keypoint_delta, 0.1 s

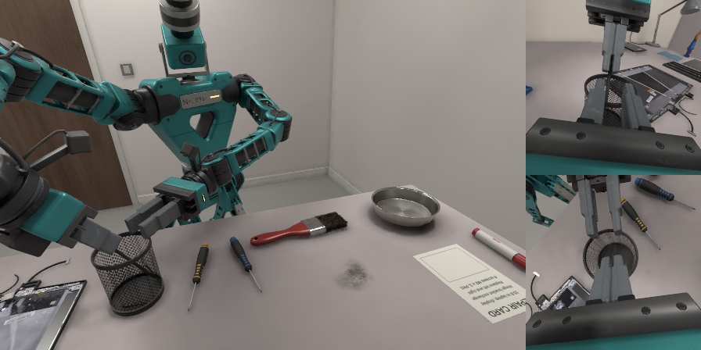R -248 236 319, 23 84 49, 89 2 -45, 5. L -225 249 377, -49 8 -87, -87 0 49, 26. Camera 369, -3 41 91, 100 7 0

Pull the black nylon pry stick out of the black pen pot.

R499500500506501498498500502 L500501500500502500500502500
